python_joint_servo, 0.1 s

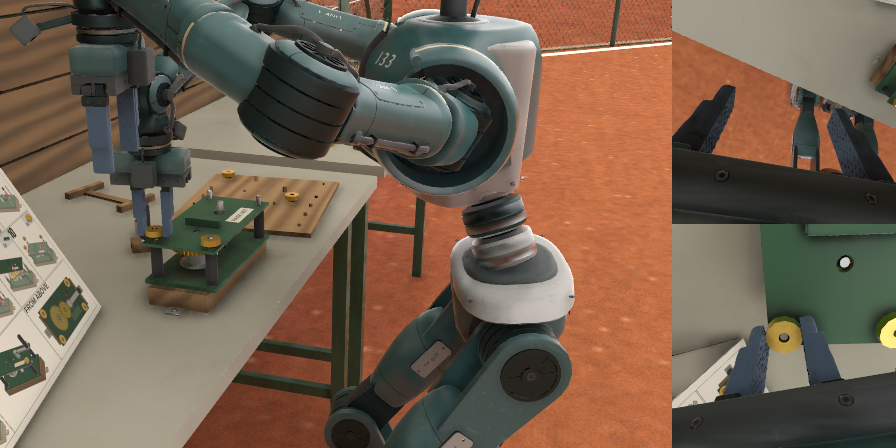R joints 108 0 -116 78 -66 70 160, 464 46 119, 0 -1 -100, -100 0 0, 28. L joints 119 62 -93 100 -72 110 -139, 416 322 317, 0 0 -100, 0 -100 0, 80. Torso joints 343. Base. Camera 120 1163 559, 6 -93 -35, -100 -7 2
right.servo_j([1.883, 0.000, -2.030, 1.365, -1.149, 1.221, 2.787])
right.gripper.move(0.028)
left.servo_j([2.077, 1.077, -1.617, 1.747, -1.250, 1.920, -2.418])
left.gripper.move(0.080)
torso.move(0.343)
base.move(0.000, 0.000, 0.000)

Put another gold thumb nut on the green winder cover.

right.servo_j([1.884, -0.003, -2.037, 1.365, -1.144, 1.214, 2.838])
right.gripper.move(0.019)
left.servo_j([2.077, 1.077, -1.617, 1.746, -1.250, 1.920, -2.419])
